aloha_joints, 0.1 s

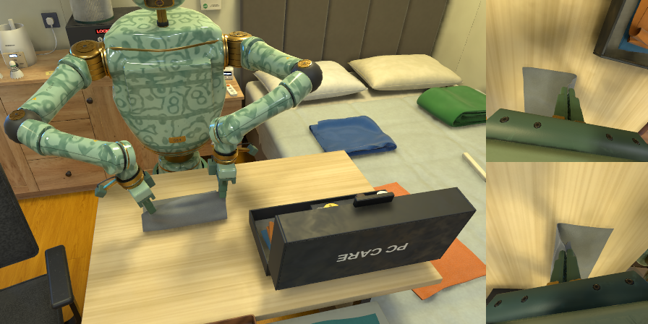R joints 85 34 -87 97 -118 91 -79, 486 -101 75, -10 25 -96, -92 -39 -1, 2. L joints 104 31 -107 103 -113 82 -42, 485 107 93, 2 -9 -100, 100 0 2, 2. Torso joints 272. Base. Camera 1301 -11 811, -79 17 -59, 21 98 0
[1.810, 0.545, -1.868, 1.799, -1.980, 1.432, -0.738, 0.02, 1.490, 0.602, -1.517, 1.692, -2.059, 1.587, -1.377, 0.02, 0.272, 0.000, 0.000, 0.000]

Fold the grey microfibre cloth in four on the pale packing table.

[1.802, 0.562, -1.876, 1.871, -2.025, 1.419, -0.658, 0.00, 1.475, 0.621, -1.519, 1.732, -2.065, 1.573, -1.366, 0.05, 0.272, 0.000, 0.000, 0.000]
